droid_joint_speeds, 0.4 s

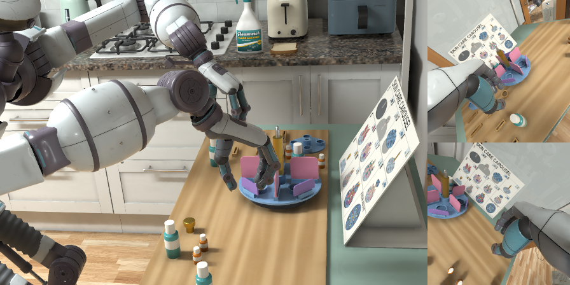R joints 134 61 -91 102 -99 64 -153, 802 -293 213, -1 0 -100, 95 30 -1, 38, tips 21 29 153, 34 87 155, 9 87 155. L joints 142 57 -104 123 69 -58 52, 696 142 165, 3 -1 -100, -92 39 -3, 28, tips 21 -34 153, 34 -82 155, 9 -82 154. Torso joints 326. Base. Camera 963 -1377 821, -18 89 -42, 98 16 -8

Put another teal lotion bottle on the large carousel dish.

[0.00, 0.00, 0.00, 0.00, 0.00, 0.00, 0.00, 0.68, 0.000, 0.000, 0.000, 0.000, 0.000, 0.000, 0.000, 0.000, 0.000, -0.04, 0.19, -0.09, 0.27, -0.22, 0.00, 0.19, 0.77, 0.000, 0.000, 0.000, 0.000, 0.000, 0.000, 0.000, 0.000, 0.000, 0.002, 0.000, 0.000, 0.000]
